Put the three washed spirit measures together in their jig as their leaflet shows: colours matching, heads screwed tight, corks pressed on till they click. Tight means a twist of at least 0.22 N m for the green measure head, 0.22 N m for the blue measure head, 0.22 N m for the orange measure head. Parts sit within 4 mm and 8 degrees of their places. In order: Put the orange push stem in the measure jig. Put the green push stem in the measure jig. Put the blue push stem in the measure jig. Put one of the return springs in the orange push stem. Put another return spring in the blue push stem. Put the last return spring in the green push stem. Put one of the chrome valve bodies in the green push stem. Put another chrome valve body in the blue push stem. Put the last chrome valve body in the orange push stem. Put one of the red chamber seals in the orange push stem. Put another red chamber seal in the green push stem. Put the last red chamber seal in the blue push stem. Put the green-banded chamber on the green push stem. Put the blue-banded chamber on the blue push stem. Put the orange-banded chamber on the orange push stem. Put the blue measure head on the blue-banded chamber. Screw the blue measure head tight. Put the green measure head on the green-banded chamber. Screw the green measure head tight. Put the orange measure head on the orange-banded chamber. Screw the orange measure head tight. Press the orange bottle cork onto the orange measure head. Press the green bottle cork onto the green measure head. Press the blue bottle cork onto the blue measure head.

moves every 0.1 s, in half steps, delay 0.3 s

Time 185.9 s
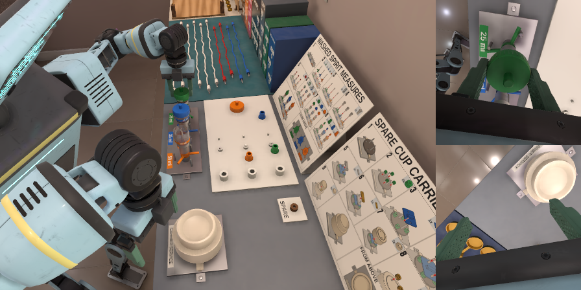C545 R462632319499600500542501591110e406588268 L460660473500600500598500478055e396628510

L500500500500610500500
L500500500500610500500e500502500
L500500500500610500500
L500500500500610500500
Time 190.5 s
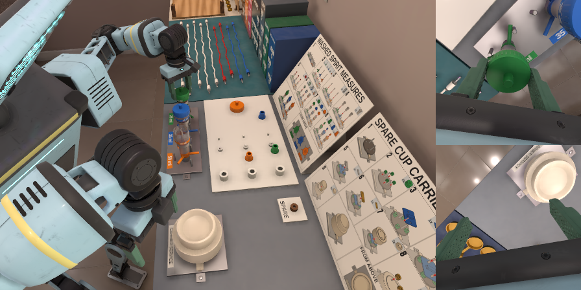C545 R462632319499600500542501591110e406588269 L460660473500600500417500444056e395624510

L500500500500600500500
L500500500500600500500
L500500500499600502500e502500501
L500500500499598502500
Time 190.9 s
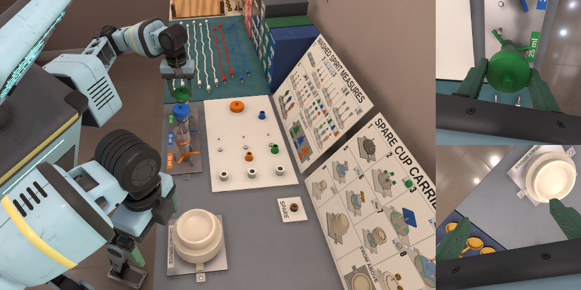C545 R462632319499600500542501591110e406588269 L460660473500600500401500515056e395624510

L500500500500600500500
L500500500500600500500e499500502
L500500500499600502500
L500500500499600502500
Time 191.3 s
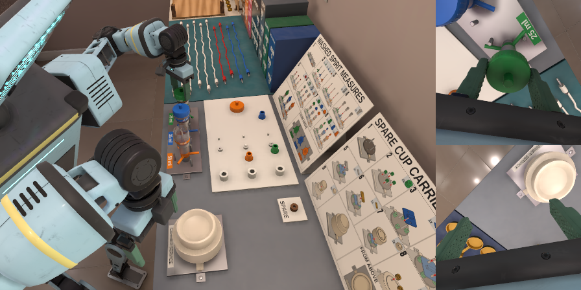C545 R462632319499600500542501591110e406588269 L460660473500600500438500579056e395625510

L498500499500600500500
L498500499500600500500e500502500
L500500500499598502500
L500500500499600502500
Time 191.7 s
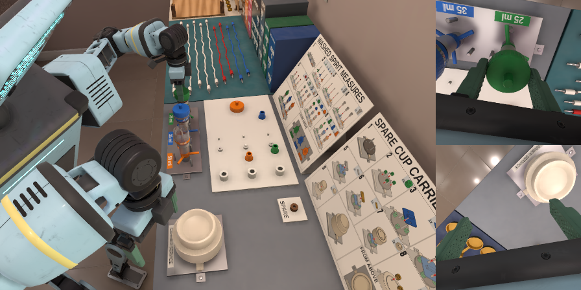C545 R462632319499600500542501591110e406588269 L460660473500600500509500600056e396626510

L500500500500600500500e500502500
L498500499500600500500
L500500500500598500500
L500500500499590502500
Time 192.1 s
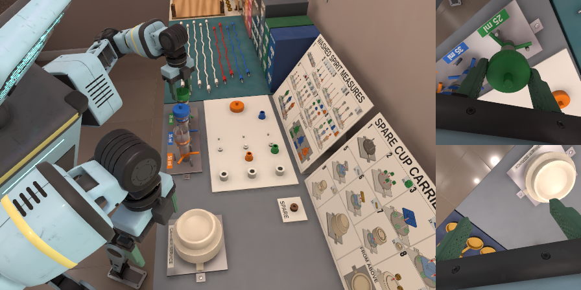C545 R462632319499600500542501591110e406588269 L460660473500600500575500566056e396627510

L500500500499578502500e503498500
L500500500500566500500
L498500499500558500500
L500500500500548500500
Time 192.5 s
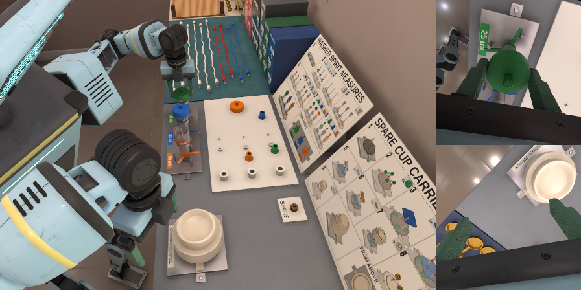C545 R462632319499600500542501591110e406588269 L460660473500600500600500500056e396628510

L500500500500540500500
L500500500500536500500
L500500500500536500500
L499500502500538500500e497498500
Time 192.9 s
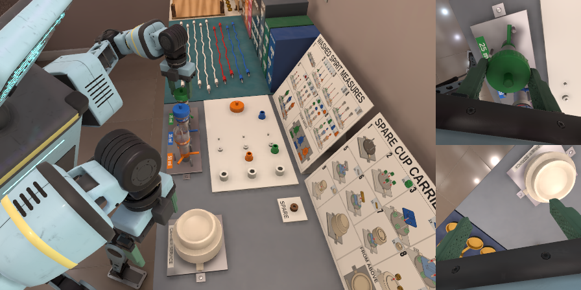C545 R462632319499600500542501591110e406588269 L460660473500600500590500456056e396628510

L499500502500538500500
L500500500500536500500
L500500500502534501500
L500500500502526501500
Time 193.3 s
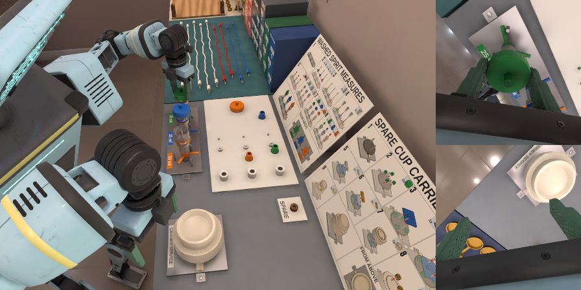C545 R462632319499600500542501591110e406588269 L460660473500600500574500433056e396628510

L500500500500518500500
L500500500500498500500
hold
hold
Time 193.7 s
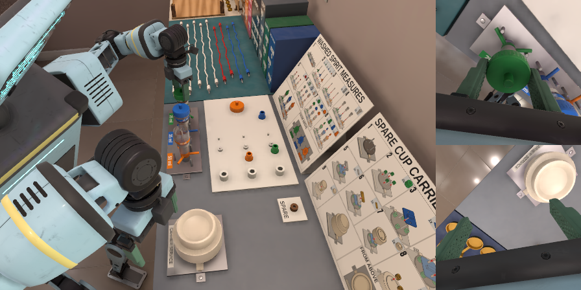C545 R462632319499600500542501591110e406588269 L460660473500600500556500417056e396629510

hold
hold
L500500500500458500500
L500500500500416500500
L500500500501406498500
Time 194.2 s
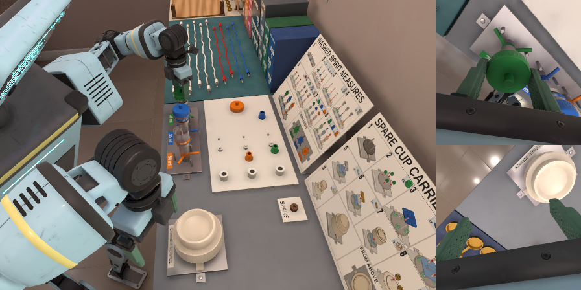C545 R462632319499600500542501591110e406588269 L460660473500600500557500418056e396629510

L500500500501414498500e500490500
L500500500500436500500
L500500500500460500513
L500500500500482500500
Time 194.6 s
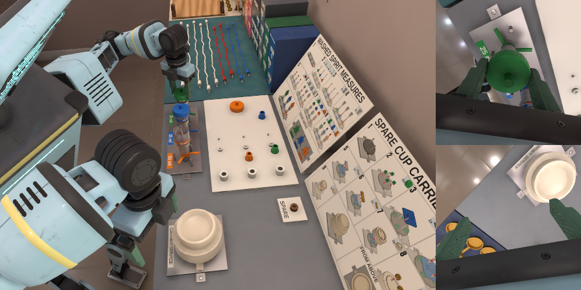C545 R462632319499600500542501591110e406588269 L460660473500600500589500454056e396629510

L500500500
hold
L500496500
L500482500
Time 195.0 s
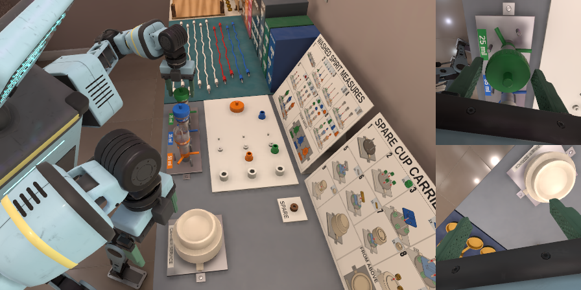C545 R462632319499600500542501591110e406589269 L460660473500600500599500487069e396628510

L502464501500498500500
L512452502500494500500
L525450505500488500500
L544466510502478501500
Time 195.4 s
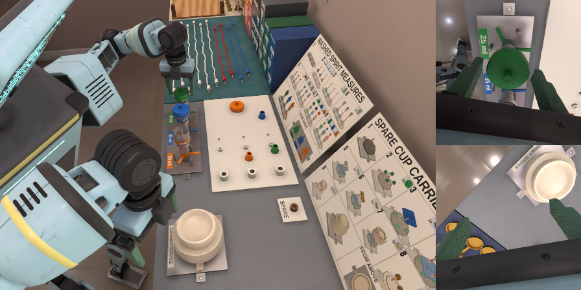C545 R462632319499600500542501591110e406589269 L460658473500600500599500487069e397628510

L558486515502470501500
L565502515500466500500
L565512515500464500500
L568528515501464498500
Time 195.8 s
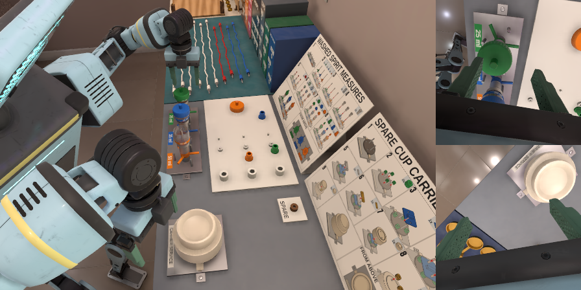C545 R462632319499600500542501591110e406589269 L467649475500600500600500499069e405626509

L568544515501464498500
L568550515501464498500e533486491
L570550516501464498500
L568552518500464497500
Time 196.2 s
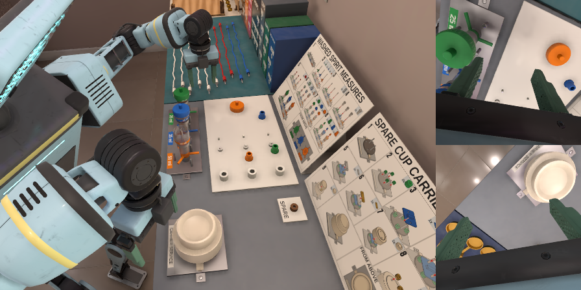C545 R462632319499600500542501591110e406589269 L482653478499600500596501526069e414623508

L567554517498464499500
L568552515501464498500
L568550515501464498500
L555540512501472498500
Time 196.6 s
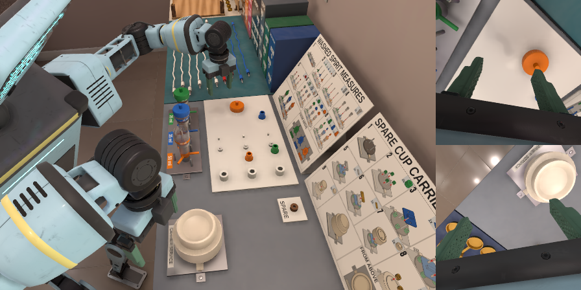C545 R462632319499600500542501591110e406588269 L497664482499600500586501552069e423620505

L539530509501480498500
L520516507500488497500
hold
L500500500500500500500
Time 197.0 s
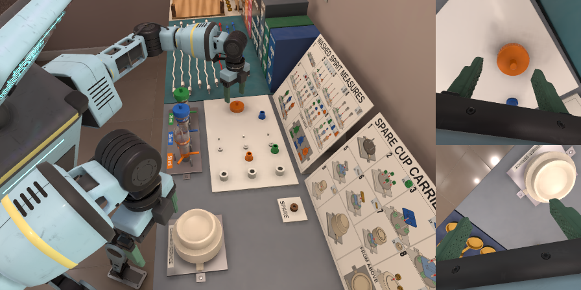C545 R463632319499600500542501591110e406588269 L510674484499600500571500570069e434619500

hold
hold
L498514499
L497528500
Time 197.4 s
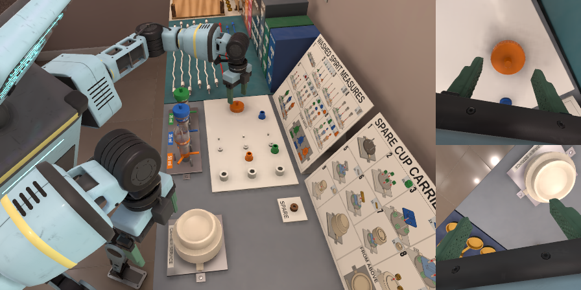C545 R462632319499600500542501591110e406588269 L512675485500600500568500573069e436619499

L497538500
L500542500
L501536498
L500524500
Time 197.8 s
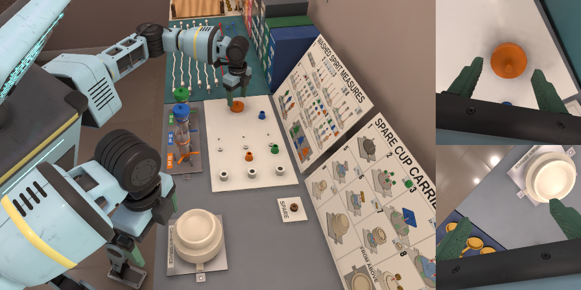C545 R462632319499600500542501591110e406588269 L511679485500600500569500573069e436619499

L500514500
L500508500
hold
hold
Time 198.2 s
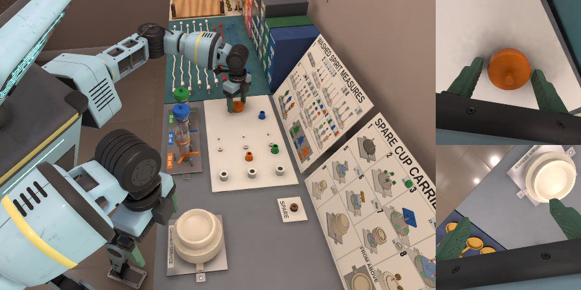C545 R462632319499600500542501591110e406588269 L511686485500600500569500573069e437620499

L500500500500500500481
hold
hold
hold
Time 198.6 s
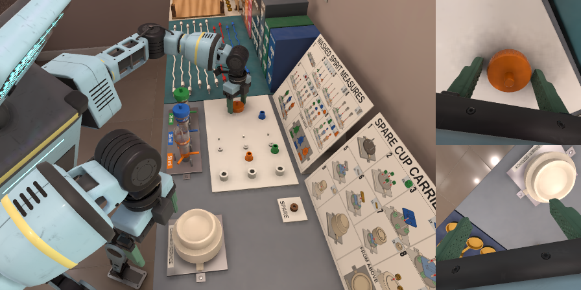C545 R462632319499600500542501591110e406588269 L512687485500600500569500573061e437620499

L500496500
L500482500
L500464500500500500490
L495450493500496500500
L487444481500490500500
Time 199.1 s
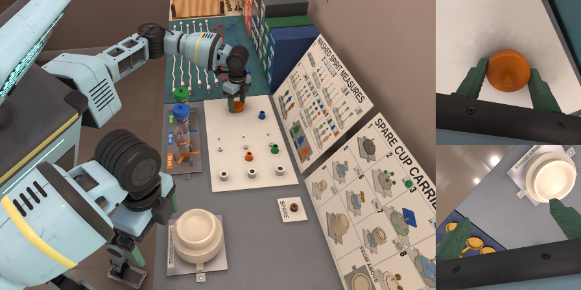C545 R462632319499600500542501591110e406588269 L511686485500600500569500573056e437620499

L474450463500480500500
L464460449500470500500
L458464441500466500500
L456466437500464500500
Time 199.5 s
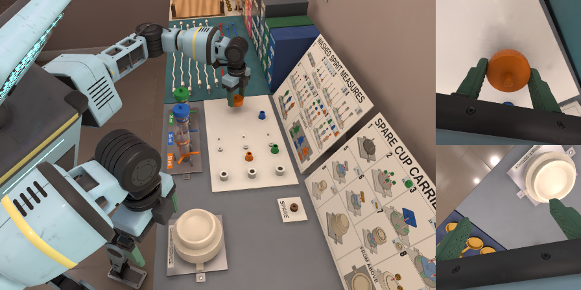C545 R462632319499600500542501591110e406588269 L510675482500600500564500576056e434619501

L456466437499464502500
L456466437499464502500
L456466437499464502500
L456464437500466500500
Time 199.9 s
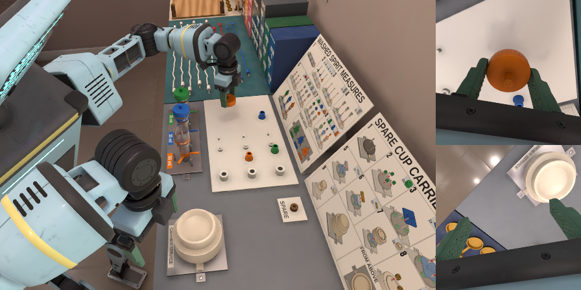C545 R462632319499600500542501591110e406588269 L502668471501600501546499589056e431620502

L456464437500466500500
L456466437499464502500
L456466437499464502500
L456466437499464502500
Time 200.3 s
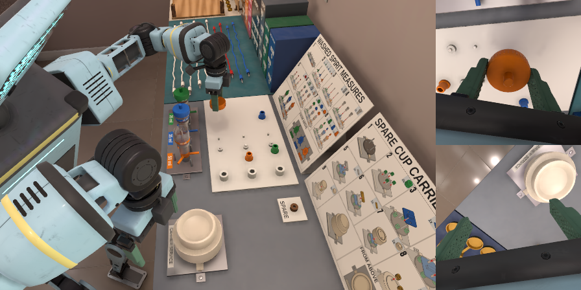C545 R462632319499600500542501591110e406588269 L492660457501600501520499598056e431620502

L456464437499464502500
L456464437500464500500
L457466439500464500500
L457468439499464502500
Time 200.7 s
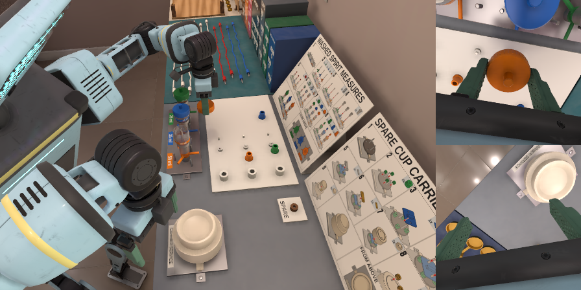C545 R462632319499600500542501591110e406588269 L482653443501600500493500600056e434618501

L456480437499464502500
L459492440500466500500
L466502451500472500500
L475508464499480502500
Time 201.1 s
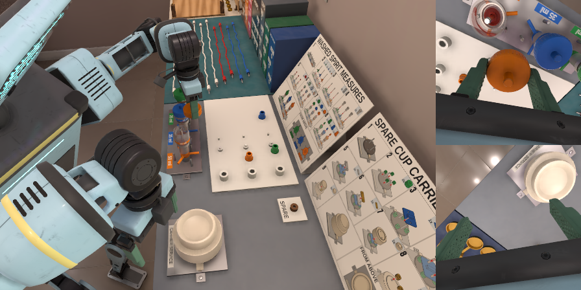C545 R462632319499600500542501591110e406588269 L472645430501600500466500594056e441613496

L487508481499488502500
hold
hold
hold
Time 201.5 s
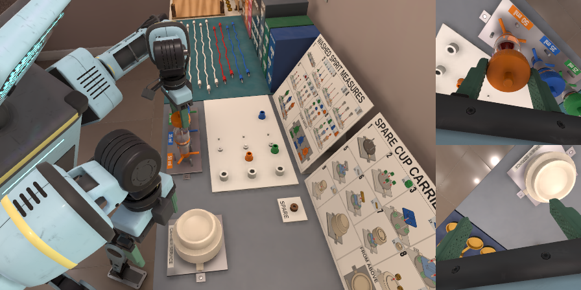C545 R462632319499600500542501591110e406588269 L465645419500600501447500585056e447608491

L500522500
L500542500
L500536500
L500518500500508500500
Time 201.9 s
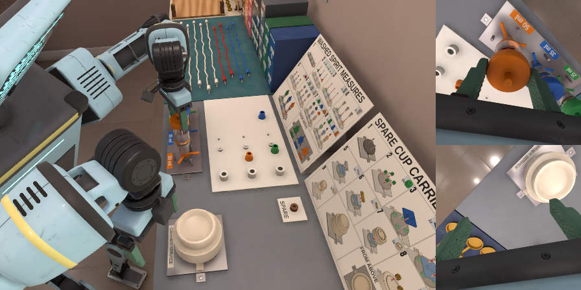C545 R462632319499600500542501591110e406588269 L464646418500600500446500584056e447608491

L500506500500546500500
L500502500500586500500
L500502500500604500500
L500502500499608502500
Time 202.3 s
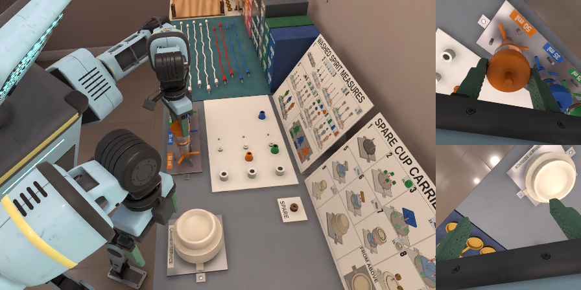C545 R462632319499600500542501591110e406588269 L464652418500600500459500591056e446610492

L499502502499610502500e500506500
L499502502500608500500
L500502500500608500500
L500502500500608500500
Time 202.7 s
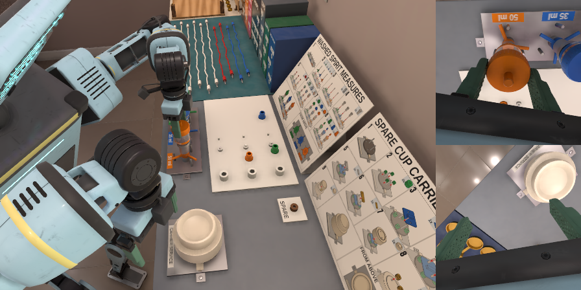C545 R462632319499600500542501591110e406588269 L464652418500600500527500596056e446610492

L500502500500608500500
L500502500500610500500e503508500
L500502500500610500500
L500502500499608502500
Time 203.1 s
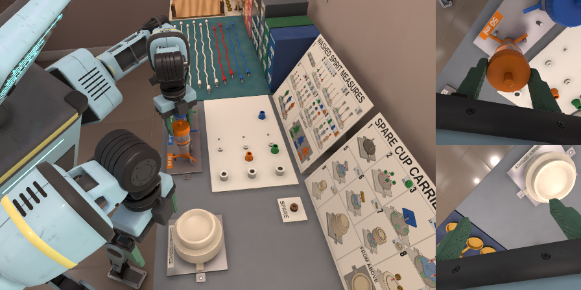C545 R462632319499600500542501591110e406588269 L464652418501600500593499537056e446610492

L500502500499608502500
L500502500499610502500
L498502499499608502500
L497502500500608500500
